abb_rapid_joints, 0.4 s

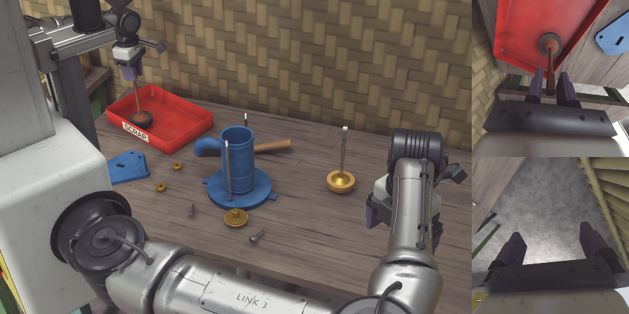R joints 103 71 -93 109 97 -98 39, 461 -401 357, 0 0 -100, 0 -100 0, 94. L joints 84 70 -97 64 94 -78 -65, 513 637 191, 0 0 -100, -86 -51 0, 26. Torso joints 311. Base. Camera -156 -812 1083, 46 64 -62, 80 -60 -4
T_ROB_R: MoveAbsJ [103.1,70.6,-92.6,108.9,97.2,-97.8,38.6], vmax, fine, tool0;
T_ROB_R: g_MoveTo 94.0;
T_ROB_L: MoveAbsJ [84.3,69.7,-96.8,64.1,93.8,-77.9,-65.5], vmax, fine, tool0;
T_ROB_L: g_MoveTo 26.0;
Set_torso [310.6];
Set_base [0.0,0.0,0.0];

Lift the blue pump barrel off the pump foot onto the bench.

T_ROB_L: MoveAbsJ [86.2,70.3,-95.9,65.0,93.0,-80.6,-64.8], vmax, fine, tool0;
